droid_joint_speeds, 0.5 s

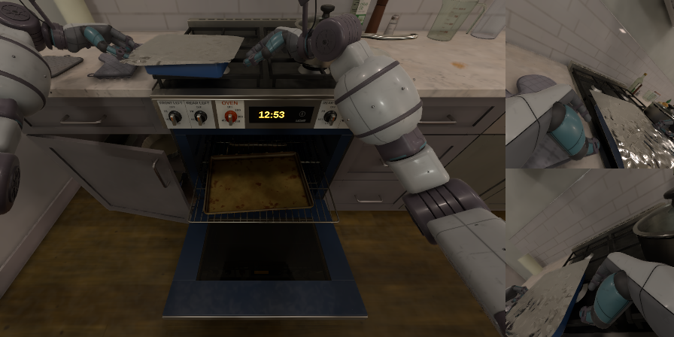R joints 90 27 -33 97 56 -58 71, 901 6 992, 10 88 -47, 99 -11 -1, 24, tips 22 27 153, 22 89 155, 8 55 93. L joints 102 38 -21 48 98 -81 11, 959 387 984, -13 -88 -47, -99 13 3, 23, tips 21 -28 153, 22 -88 155, 9 -54 93. Torso joints 269. Base. Head 0 49. Camera 259 0 1215, 66 0 -75, 0 -100 0

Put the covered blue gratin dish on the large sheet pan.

[0.02, -0.05, -0.01, -0.12, 0.01, 0.05, -0.08, 0.80, 0.000, 0.000, 0.000, 0.000, 0.000, 0.000, 0.000, 0.000, 0.000, 0.00, 0.00, 0.00, 0.00, 0.00, 0.00, 0.00, 0.81, 0.000, 0.000, 0.000, 0.000, 0.000, 0.000, 0.000, 0.000, 0.000, 0.000, 0.000, 0.000, 0.000, 0.00, 0.00]
